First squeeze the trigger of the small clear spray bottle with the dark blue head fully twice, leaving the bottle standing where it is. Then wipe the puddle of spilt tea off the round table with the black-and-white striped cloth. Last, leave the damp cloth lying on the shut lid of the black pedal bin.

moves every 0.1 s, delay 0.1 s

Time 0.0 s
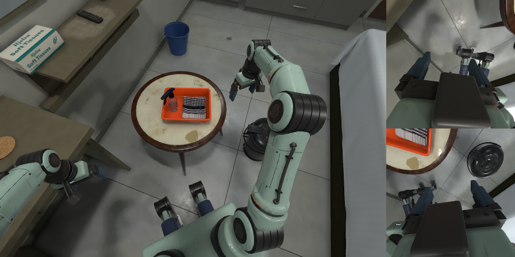C563 R554656371500600500591500542094e555580298 L406662276500600500591500542094e429565216

hold
R500502500 L500502500
R500508500e500507500 L500508500e500507500
R500516500e500515500 L500516500e500516500
R500525500e500524501 L500525500e499525501
R500532500e499529501 L500532500e499529502
R500535500e499531502 L500535500e498531503
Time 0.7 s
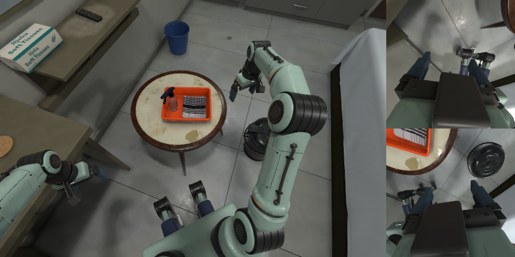C563 R558657374500600500591500542094e558580302 L409662280500600500591500542094e432565220

R500534501e499531502 L499534501e498531502
R500531501e499530501 L500531501e499531501
R500528501e499529501 L500528500e499531500
R500528500e499528501 L500527500e500530499
R500527500e499528500 L500526500e500529499
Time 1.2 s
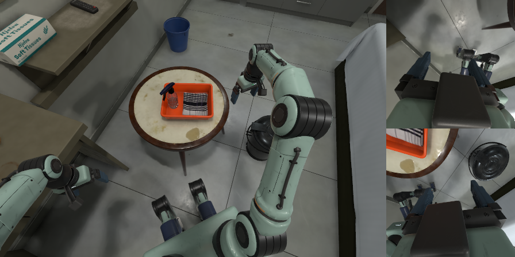C563 R558659369500600500591500542094e558581297 L410664274500600500590500543094e432566215

R500527500e499527500 L500527500e500529499
R500527500e499527500 L500528500e500529500
R500528500e499526500 L500528500e500528500
R500526500e500524500 L500527500e500527500
R500522499e500522499 L500523499e500524498
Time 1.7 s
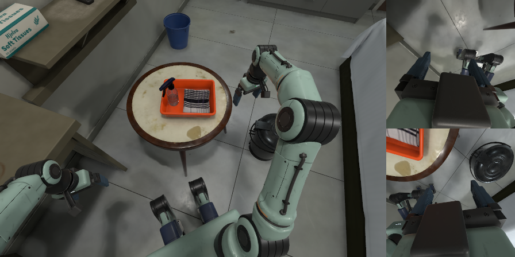C563 R559657365500600500591500542094e559578293 L411662270500600500591500542094e433565210

R500516499e500516499 L500516499e500518498
hold
L500503500
hold
R500501500
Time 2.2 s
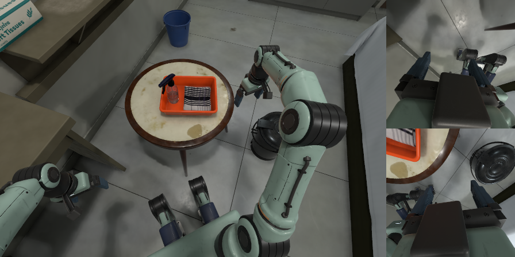C563 R563655362500600500590500544094e563577290 L415661265500600500590500544094e439564205

hold
hold
R488501503504498503500
R475502506509496507500
R461502510513494511500
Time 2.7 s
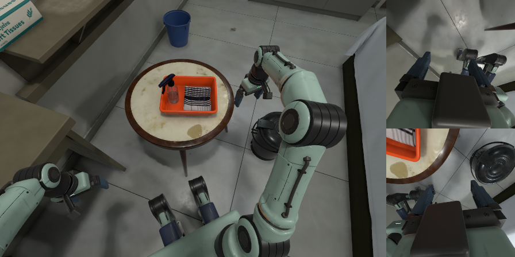C563 R562655362500600501590500544094e563577290 L415661265500600500590500544094e439564205

R453502512516493513500
R450502513518493514500
R448502513518492514500
R449501512519492515500
R449501513518492515500
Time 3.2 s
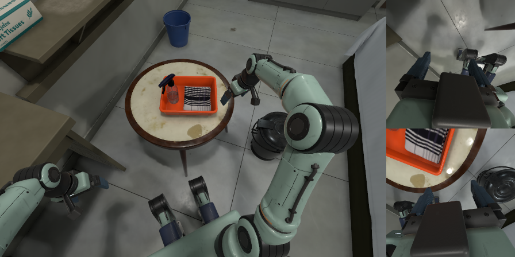C563 R545656366482596520585505552094e564573285 L415661265500600500590500544094e439564205

R450501512519492515500
R449500512519492515500
R450500512519492515500
R450499512518492515500
R451499511518493514500
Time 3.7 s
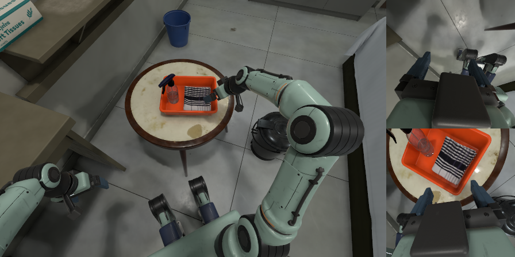C563 R525657371460583539577507563094e564572284 L415661265500600500590500544094e439564205

R451499511518493514500
R454500510517493513500
R458500509516493513500
R462499509515494512500
R465498508514495511500e524529521
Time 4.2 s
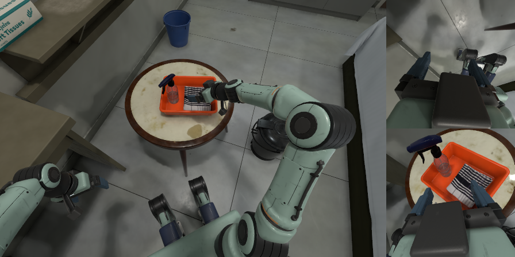C563 R504654376444565551571506570094e563575289 L410658269500600500591500542094e432561208

R467497507513495510500
R468497507512495509500
R468497507512495509500
R471498507512496508500
R480498505e487507510
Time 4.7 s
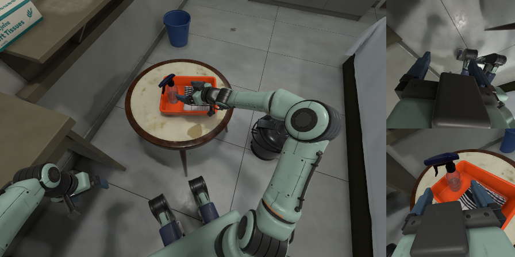C563 R492656377430545555563502578094e572587297 L415661265500600500590500544094e439564205

R489499503505499503500e491503505
Re495500501
hold
hold
R490505505e491506507
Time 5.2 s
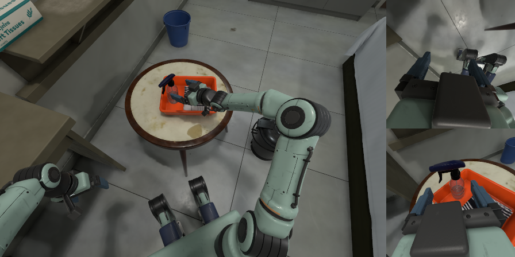C563 R487656378427537557561500579094e569589299 L415661265500600500590500544094e439564205

R479511511e481511513
R469516518499499501500e472518519
R466518521e466519519
R468517521e465519517
R470515520e468519515
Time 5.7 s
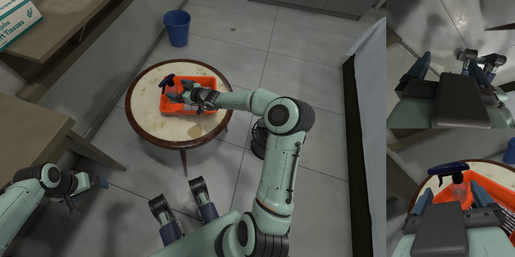C563 R477657385427537558562501578094e557590304 L410658269500600500591500542094e432561208

R474513519e471518512
R478511517e474516510
R485508512e482511506
hold
R497501503
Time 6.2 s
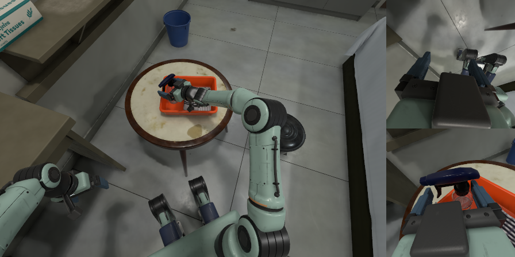C563 R467662392427537557562501578094e546597309 L410658269500600500591500542094e432561208

hold
hold
hold
R501500501500500500492
R503500503500500500460
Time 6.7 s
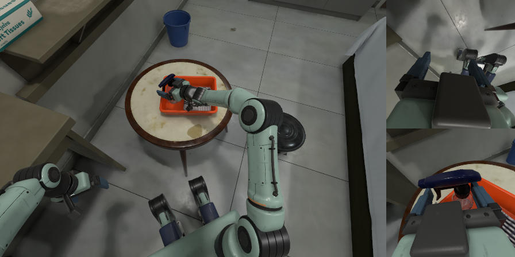C563 R469665390426537556561501579094e550600309 L415661265500600500590500544094e439564205

R504500505500500500460
R504501506
hold
hold
R501501501
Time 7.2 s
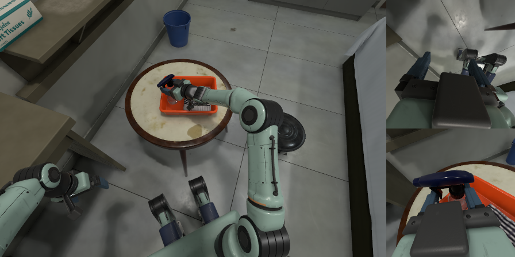C563 R470665392426537556561501580062e550601309 L415661265500600500590500544094e439564205

R501501500500500499490
R501501500500500499490
hold
hold
hold
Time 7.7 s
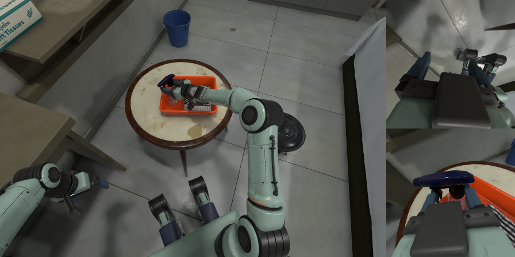C563 R470665392426537556561501580061e550601309 L415661265500600500590500544094e439564205

hold
R499501499
R498501498500500500510
R497501496
R497501496500500500506
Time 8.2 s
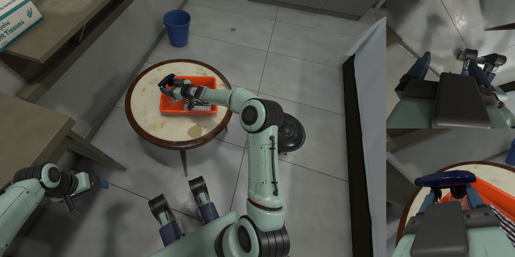C563 R470665392426537556561500580072e550601309 L415661265500600500590500544094e439564205

R496501495
R497501496500500500509
hold
R498500499
R500500501
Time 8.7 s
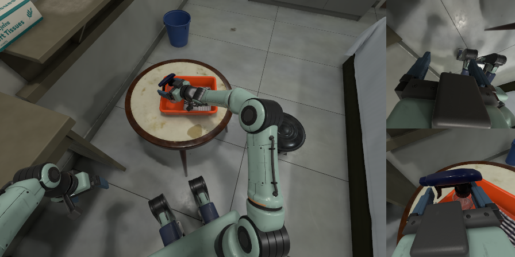C563 R469665390426537556561500579088e550600309 L415661265500600500590500544094e439564205

R502500503499500500460
R503500504
R504500505
hold
hold
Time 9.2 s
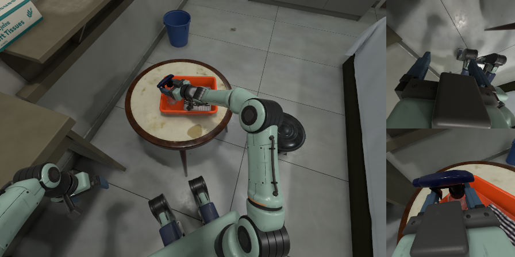C563 R469665391426537556561501580061e550601309 L415661265500600500590500544094e439564205

hold
hold
hold
hold
hold
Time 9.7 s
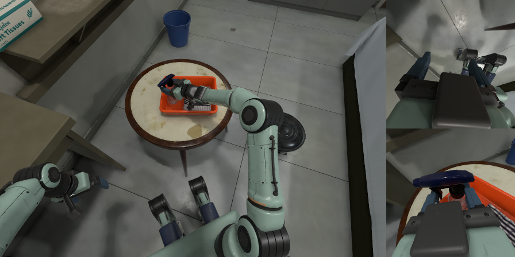C563 R470665392426537556561501580061e550601309 L415661265500600500590500544094e439564205

R499501499
R498501498500500500510
R497501497
R497501496500500500506
R496501496
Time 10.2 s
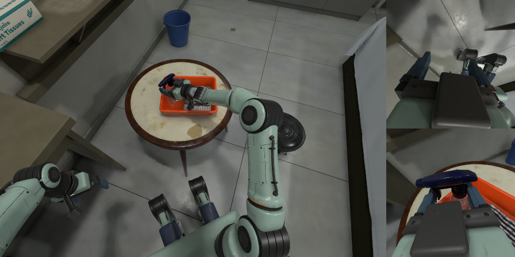C563 R470665392426537556561501579072e550601309 L415661265500600500590500544094e439564205

R497501496500500499509
hold
R500499497500500500506
R507495492
R517491486
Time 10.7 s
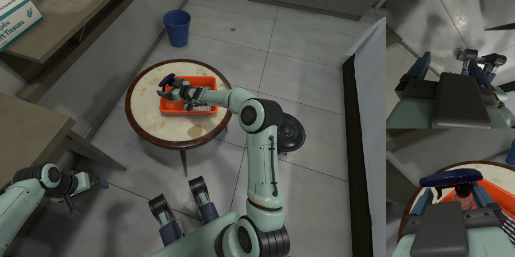C563 R469665390426538556561500579094e549600309 L415661265500600500590500544094e439564205

R528486479499501500500
R536484475498502499500
R538489478494505497500
R536496486489509494496
R530504495485512493500
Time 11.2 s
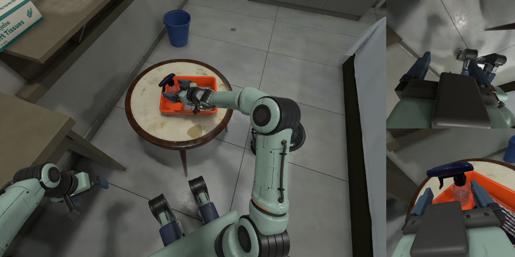C563 R479661383428539557562501578094e555590303 L415661265500600500590500544094e439564205

R525509501483514492500
R521512505483515492500
R519513507483515491496
R518513508483515491500
R519513508483515491500
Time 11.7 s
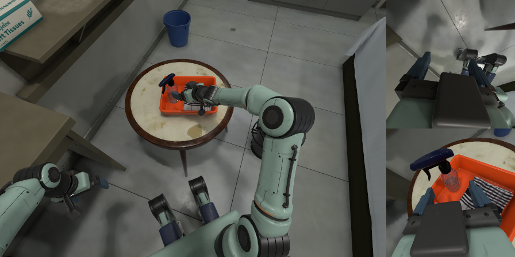C563 R489664383443558558576509565086e558586299 L415661265500600500590500544094e439564205

R520512507483515492500
R518512506483515492497
R518512505483515492500
R517512505482515491500
R517512505482515491500
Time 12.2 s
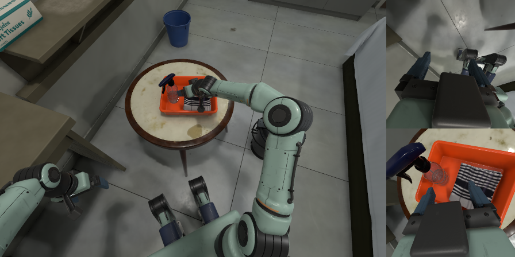C563 R496669386463576552588512545083e562592303 L415661265500600500590500544094e439564205

R517512504482515491496
R517512504483515492500
R518512504483515492500
R518512505483515491500
R518512504483515491496
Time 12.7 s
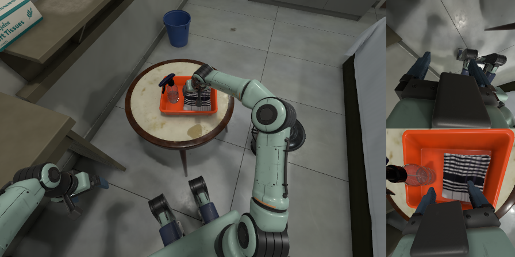C563 R503673388482591538597510523079e557599308 L415661265500600500590500544094e439564205

R517511504483515491500
R516510503484514492500
R512507502
R507505500493505497500
hold
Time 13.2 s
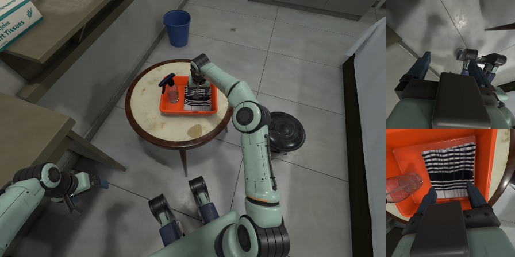C563 R509677390498598519600501503075e546611313 L415661265500600500590500544094e439564205

R501501500
hold
hold
hold
R500509503501500500500
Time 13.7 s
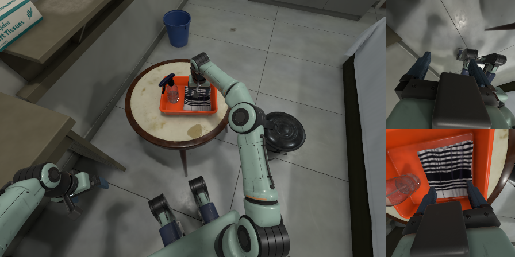C563 R510678389499599517600500502075e545613313 L415661265500600500590500544094e439564205

R500519505
R500530507501501499500
R500534508
R500533506
R500530504
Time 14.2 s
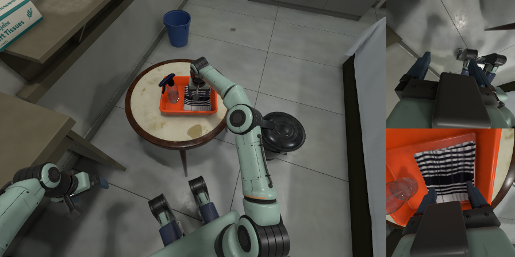C563 R510685391500598517600500501075e544618315 L415661265500600500590500544094e439564205

R500527502
R501524501501500500493
R501517500
R501509500501500500485
R500505500
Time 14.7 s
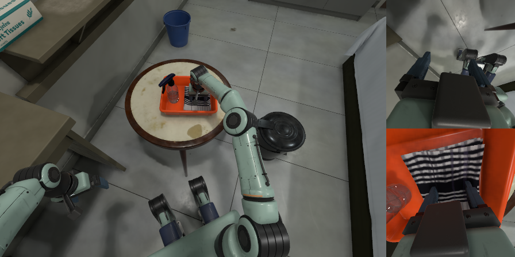C563 R507692394501598518600500499068e539621317 L410658269500600500591500542094e432561208

R500506500499501500490
R500506500499501500490
R500506499499501500490
R500506499500500500490
R500506499500500500490
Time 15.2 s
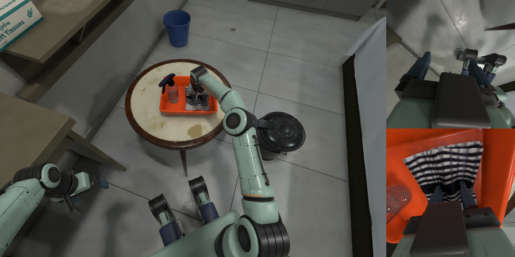C563 R510695393500598518600500500040e543624316 L415661265500600500590500544094e439564206

R500506499500500500490
R500506499499500500490
R500506499499501501490
R500506499499501501490
R500506499499500500491
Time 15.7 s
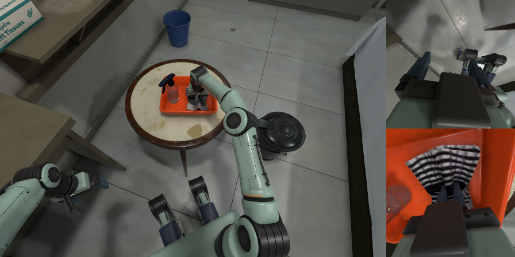C563 R510695393500598519600500500018e543624316 L415661265500600500590500544094e439564206

R500506499499500500493
R499507499499500500494
R499507499500500500494
R500507499500500500495
hold
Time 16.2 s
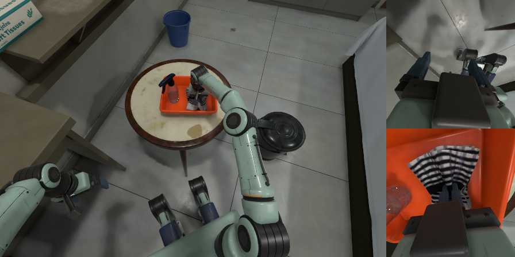C563 R510695393500598518600500499011e543624316 L415661265500600500590500544094e439564206

R500507499
hold
hold
R500495497
R500482496
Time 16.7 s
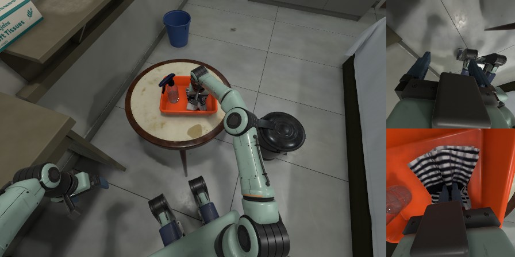C563 R510695393500598519600500499011e543624316 L415661265500600500590500544094e439564206

R500463495
R500447494
R500437490
R501435484499500500500e508457487
R504441471e519448482
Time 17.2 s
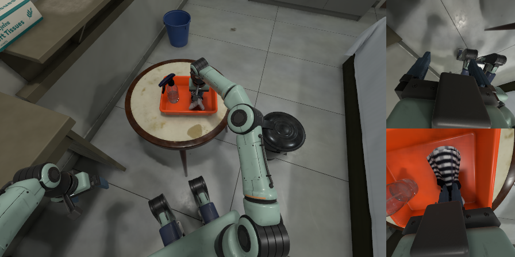C563 R510682391500598519600500500010e545615314 L415661265500600500590500544094e439564205

R507450458498500500500e527442475
R511463446497499500500e533440469
R512474441
R511484446497500500500
R509490456497500500500
